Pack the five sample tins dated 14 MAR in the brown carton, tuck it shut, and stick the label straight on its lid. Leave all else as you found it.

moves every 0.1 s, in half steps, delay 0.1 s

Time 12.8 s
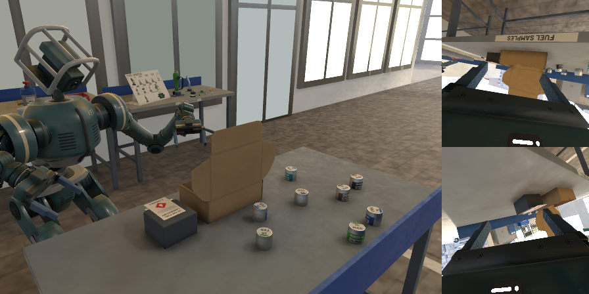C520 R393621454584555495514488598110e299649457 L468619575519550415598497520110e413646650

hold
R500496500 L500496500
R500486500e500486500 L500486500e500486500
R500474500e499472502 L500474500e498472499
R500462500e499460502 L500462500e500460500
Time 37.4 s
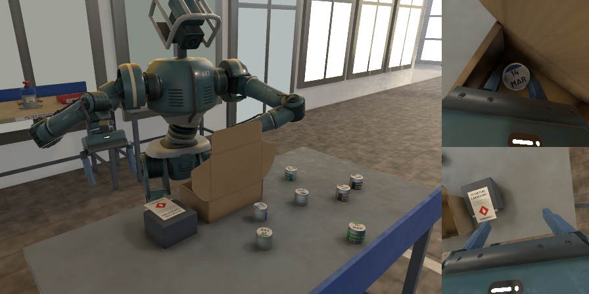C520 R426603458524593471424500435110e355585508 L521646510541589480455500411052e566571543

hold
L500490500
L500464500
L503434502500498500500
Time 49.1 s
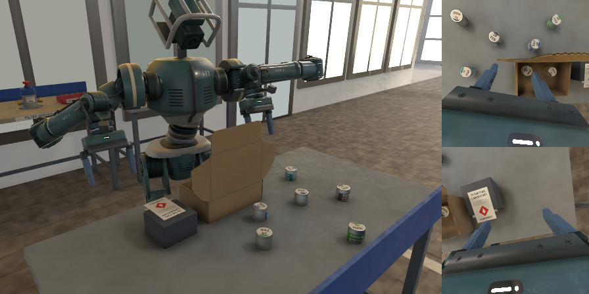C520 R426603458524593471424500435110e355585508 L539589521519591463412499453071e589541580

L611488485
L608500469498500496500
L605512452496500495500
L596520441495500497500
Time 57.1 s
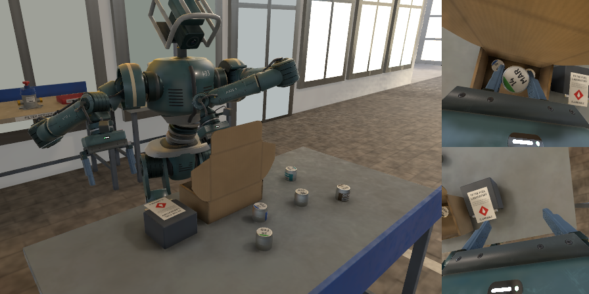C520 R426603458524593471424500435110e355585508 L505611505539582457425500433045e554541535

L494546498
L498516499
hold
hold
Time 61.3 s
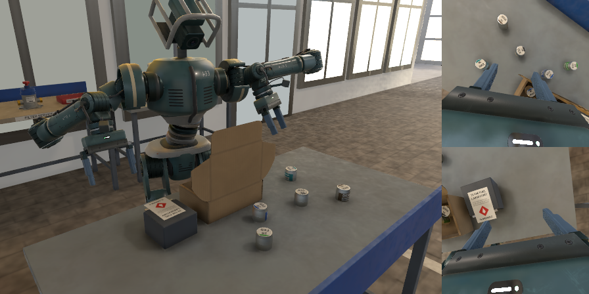C520 R426603458524593471424500435110e355585508 L555588526541588476450499413072e588535585

L599532474504498505500e511526550
L596540472502500504500e507526535
L594546471502502504500e505526523
L590554473504506505500
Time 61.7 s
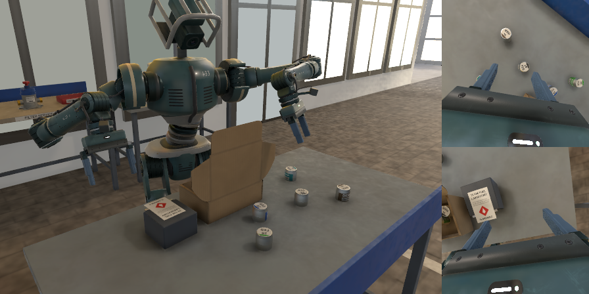C520 R426603458524593471424500435110e355585508 L576595521537590479452500412072e591542596

L589558475504508505500
L585558477502510504500
L584562481502512504500
L582568485502514504500
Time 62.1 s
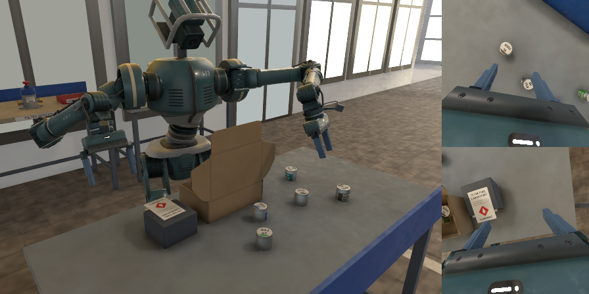C520 R426603458524593471424500435110e355585508 L595607516533592479447500416072e592547599

L577574488504514505500
L566578490504512505500
L547578492502510504500e500516483
L531572495e499514480
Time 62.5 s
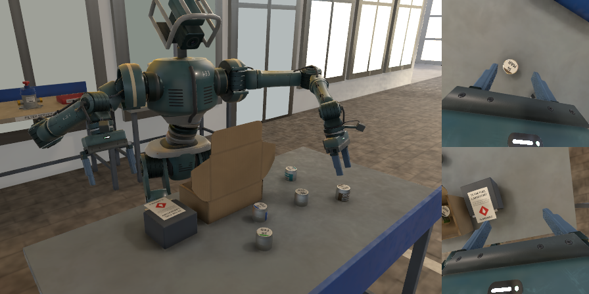C520 R426603458524593471424500435110e355585508 L611623514527594479439500421072e593552598

L512542496500504500500
hold
L498500499
hold
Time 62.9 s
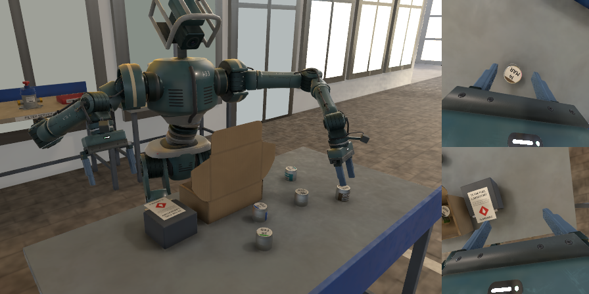C520 R426603458524593471424500435110e355585508 L613630513527594479437500422072e593554595

hold
hold
L497528505
L494554508
L496562509
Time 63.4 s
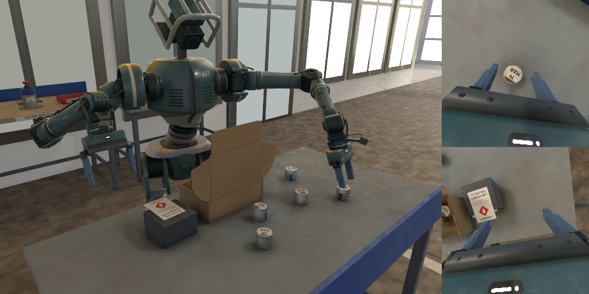C520 R426603458524593471424500435110e355585508 L613634514527594479437500422072e593555595

L498548503
L498536499
L498528499
L502516501
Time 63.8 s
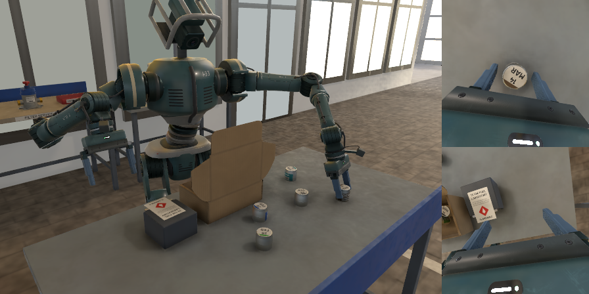C520 R426603458524593471424500435110e355585508 L613644514527594479437500422072e592559593

hold
hold
L498500499500500500460
L498500499500500500460
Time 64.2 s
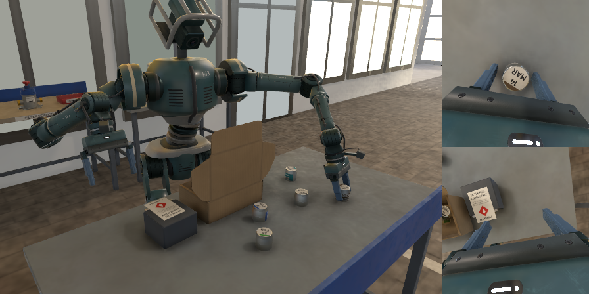C520 R426603458524593471424500435110e355585508 L613645514527594479437500422072e592560592

L500500500500500500462
hold
hold
hold
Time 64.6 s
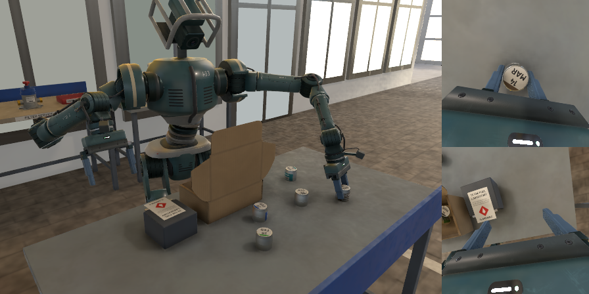C520 R426603458524593471424500435110e355585508 L613645514527594479437500422045e592560592

L500494500
L500468500
L496440502e503476520
L478422514500496500500e501470530
